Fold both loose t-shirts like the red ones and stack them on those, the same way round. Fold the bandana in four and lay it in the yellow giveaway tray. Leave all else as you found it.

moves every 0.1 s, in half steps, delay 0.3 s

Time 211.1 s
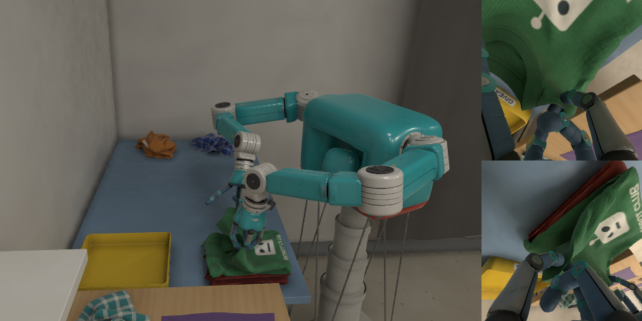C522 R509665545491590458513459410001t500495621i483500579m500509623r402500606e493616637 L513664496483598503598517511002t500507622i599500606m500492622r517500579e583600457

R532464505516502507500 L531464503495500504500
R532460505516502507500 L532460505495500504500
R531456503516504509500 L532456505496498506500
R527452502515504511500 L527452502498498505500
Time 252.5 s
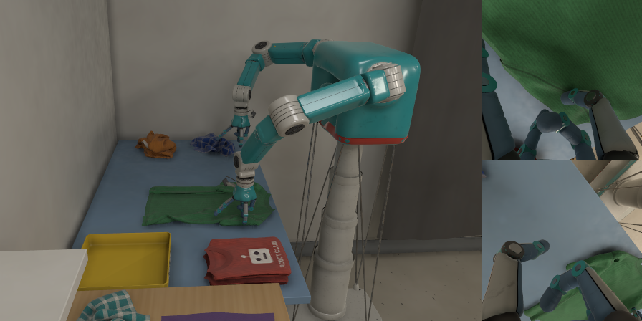C522 R509661689500600500511500401046t500470623i483500579m500530623r402500606e532574749 L514692582500600500489500599026t500508620i599500606m500469623r517500579e541586540

hold
hold
hold
hold
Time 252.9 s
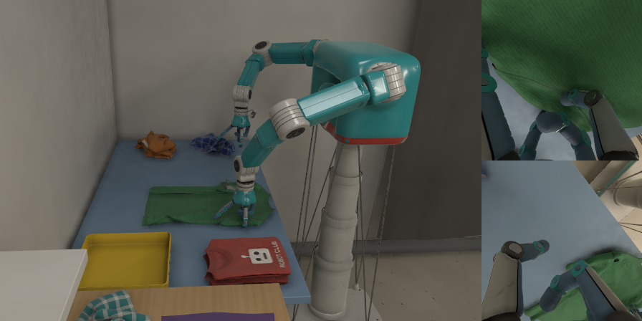C522 R509661689500600500511500401046t500470623i483500579m500530623r402500606e532574749 L514695582500600500489500599025t500507619i599500606m500468623r517500579e541588541

Lt500492498m500507500
Lm500507502
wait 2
Lt500499500
hold
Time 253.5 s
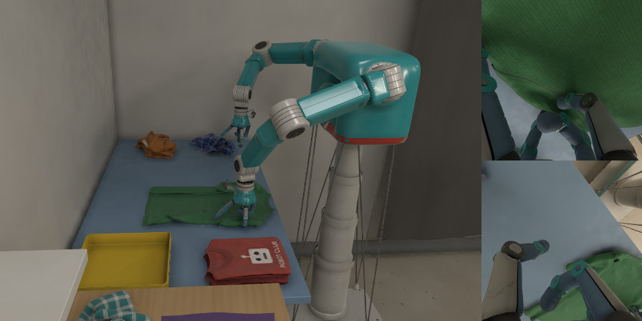C522 R509661689500600500511500401046t500470623i483500579m500530623r402500606e532574749 L514694581500600500489500599015t500500617i599500606m500471624r517500579e541588541

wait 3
L502490506
L501476508
L498462507
L499454509
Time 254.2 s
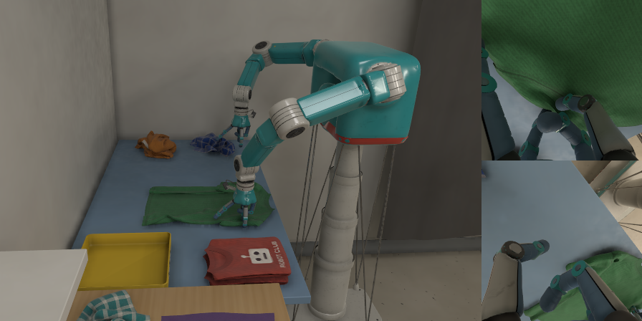C522 R509661689500600500511500401046t500470623i483500579m500530623r402500606e532574749 L514694581500600499489501599013t500499617i599500606m500473625r517500579e541588541

L501446513
L499442515
L498440518
L501440519
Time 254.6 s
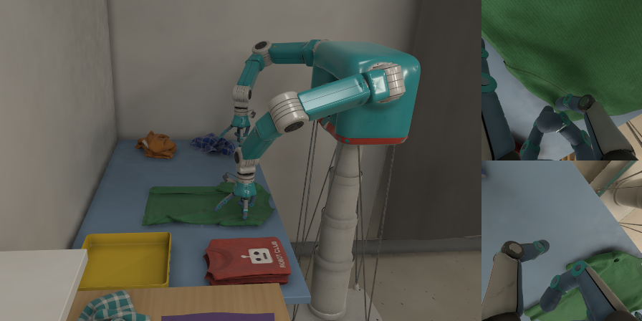C522 R509661689500600500511500401046t500470623i483500579m500530623r402500606e532574749 L513685584499600500489500599010t500499617i599500606m500475625r517500579e540581539

L502438516
L500440511
L498446507e497456499
L502452506e499460498
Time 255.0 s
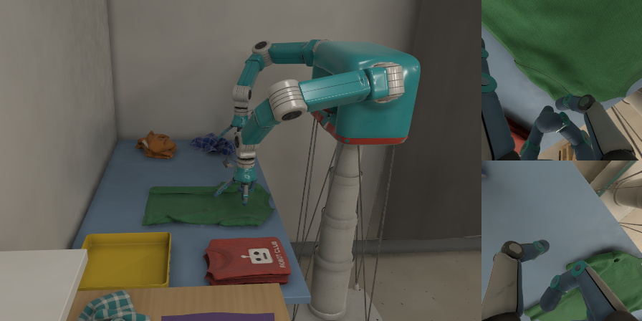C522 R509661689500600500511500401046t500470623i483500579m500530623r402500606e532574749 L513674587499600500489500599010t500499617i599500606m500475625r517500579e539574539

L501456504
L501466502
L503482501
hold
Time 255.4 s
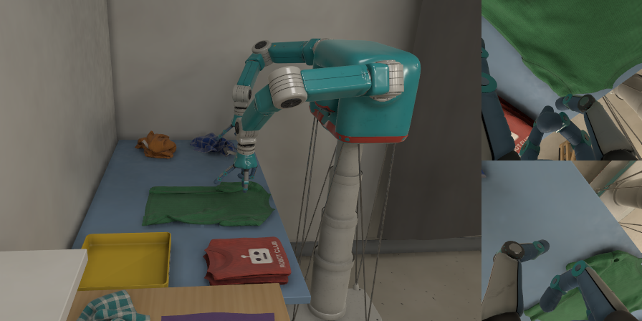C522 R509661689501600500511500401046t500470623i483500579m500530623r402500606e532573748 L513662589499600500489500599010t500499617i599500606m500475625r517500579e538564537

hold
L500496500
Lt500505503m500495498
Lt500508503
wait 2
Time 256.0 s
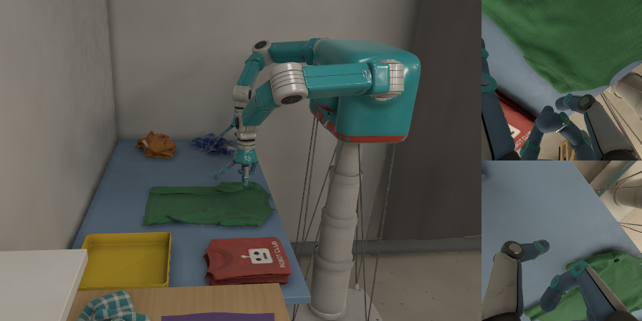C522 R509661689501600500511500401046t500470623i483500579m500530623r402500606e532574748 L513660589500600500489500599010t500499617i599500606m500475625r517500579e538562537

Lt500501500
hold
hold
hold
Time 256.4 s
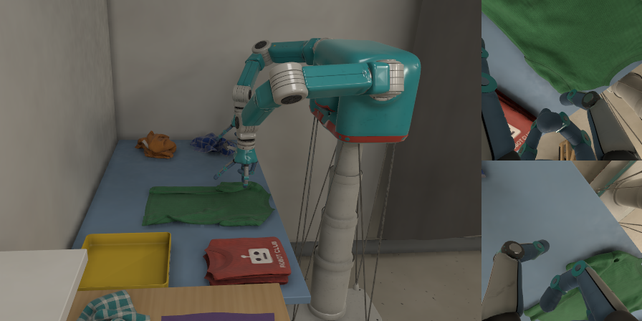C522 R509661689500600500511500401046t500470623i483500579m500530623r402500606e532574748 L513660589500600500489500599023t500506620i599500606m500470623r517500579e538562537

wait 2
L503512497
L503528492
L505542490500498500500
L504552488
L504560488
L504562488
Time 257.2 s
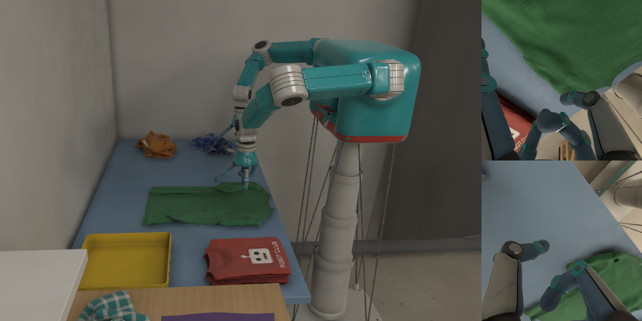C522 R509661689500600500511500401046t500470623i483500579m500530623r402500606e532574748 L513663588500600500489500599023t500506620i599500606m500470623r517500579e538564537

L503564490500500500500
L503564490
L503562492
L502556493
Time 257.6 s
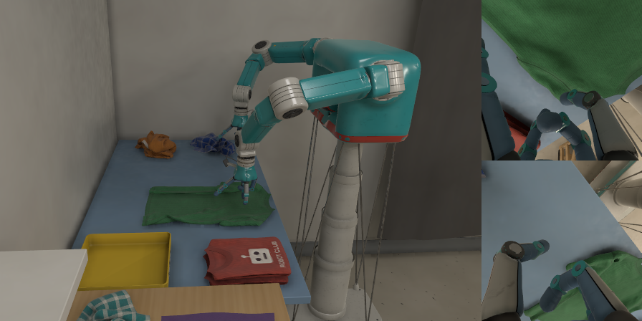C522 R509661689500600500511500401046t500470623i483500579m500530623r402500606e532574748 L514678585500600500488500599023t500506620i599500606m500470623r517500579e539577539

L501546497
L502534499
L503518501
hold
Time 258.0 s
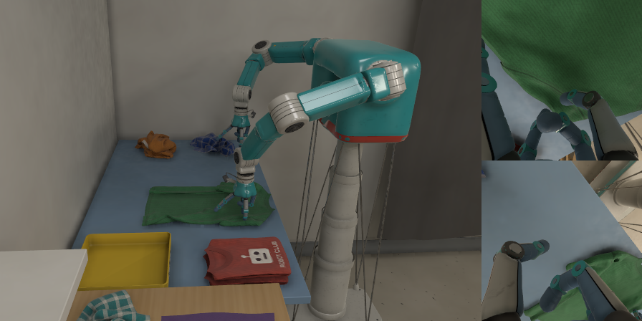C522 R509661689500600500511500401046t500470623i483500579m500530623r402500606e532574748 L514690583500600500488500599023t500506620i599500606m500470623r517500579e541585541

hold
hold
Lt500493498m500507502
hold
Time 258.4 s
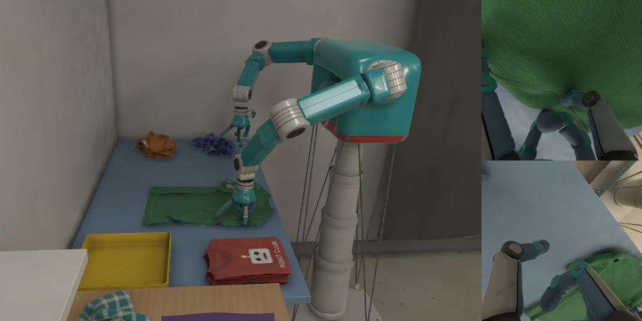C522 R509661689500600500511500401046t500470623i483500579m500530623r402500606e532574748 L513694583500600500488500599022t500506619i599500606m500471622r517500579e542589542

hold
Lm500507501
Lm500507501
Lm500508500
Lm500508500
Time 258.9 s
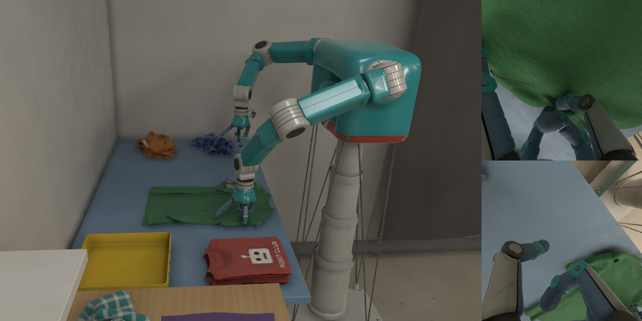C522 R509661689500600500511500401046t500470623i483500579m500530623r402500606e532574748 L513694583500600499488501599008t500499618i599500606m500478623r517500579e541588542

Lm500509499
Lm500509498
Lm500510497
Lm500511496
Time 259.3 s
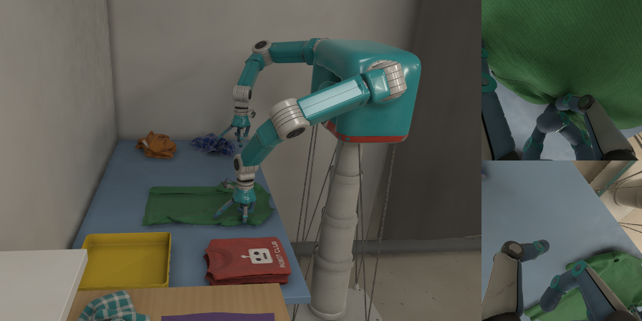C522 R509661689500600500511500401046t500470623i483500579m500530623r402500606e532574748 L513694583500600499488501599000t500500618i599500606m500487623r517500579e541588542

Lm500511496
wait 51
L503492503
L501478504
L500464504
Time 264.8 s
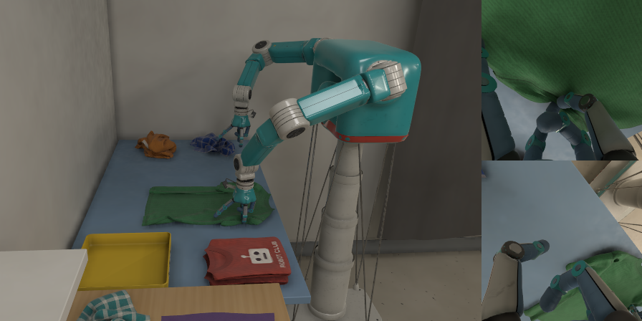C522 R509661689500600500511500401046t500470623i483500579m500530623r402500606e532574748 L513694583500600500488500599000t500501619i599500606m500489623r517500579e541588542

L500454506m500510495
L501448508
L502444510
L500442511
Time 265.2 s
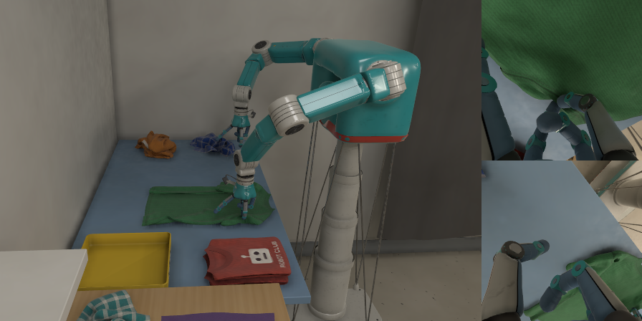C522 R509661689501600500511500401046t500470623i483500579m500530623r402500606e532574748 L513689584500600500488500599000t500502619i599500606m500489624r517500579e541585541

L499442515
L499442513
L500442511
L500446506
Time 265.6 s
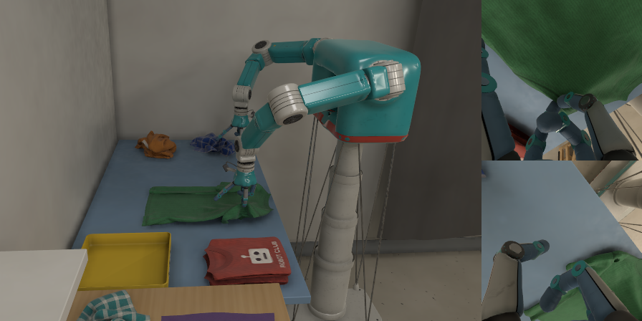C522 R509661689500600500511500401046t500470623i483500579m500530623r402500606e532574748 L513676587500600500488500599000t500502619i599500606m500489624r517500579e539575539

L502452506
L501462504
L501468502
L501480502
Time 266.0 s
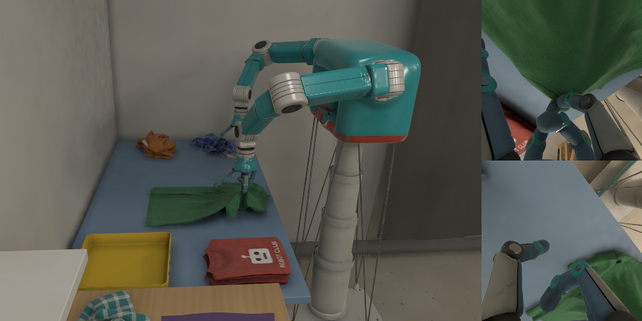C522 R509661689500600500511500401046t500470623i483500579m500530623r402500606e532574748 L513665589500600500488500599000t500502619i599500606m500489624r517500579e538567537

hold
hold
hold
hold
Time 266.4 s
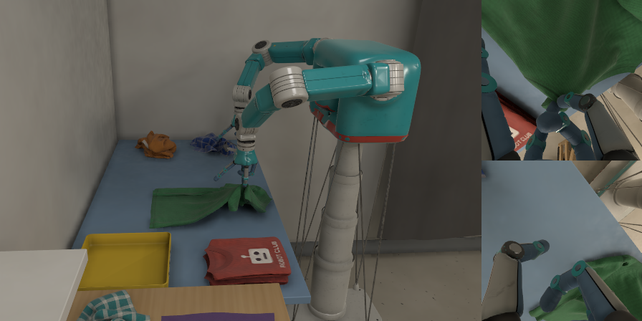C522 R509661689500600500511500401046t500470623i483500579m500530623r402500606e532574748 L513661589500600500488500599000t500502619i599500606m500489624r517500579e539565537

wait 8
L508504493493500498500
L514512486487500499500
L517520483482500498500
L521524477478500498500
L521532472478500498500
